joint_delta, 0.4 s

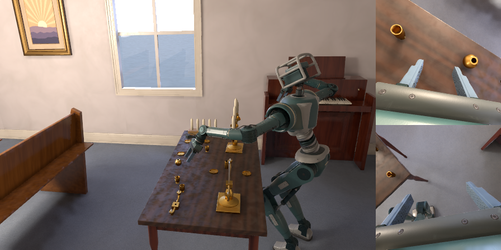R joints 74 109 -43 133 -76 87 29, 308 -397 281, 41 0 -91, 1 -100 0, 110. L joints 55 85 -63 89 -121 64 61, 461 629 97, 35 42 -84, 76 -65 0, 61. Torso joints 294. Base. Camera -644 1896 930, 61 -71 -34, -76 -64 -3

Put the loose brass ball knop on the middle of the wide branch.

L562374464361516430323500 B500500500
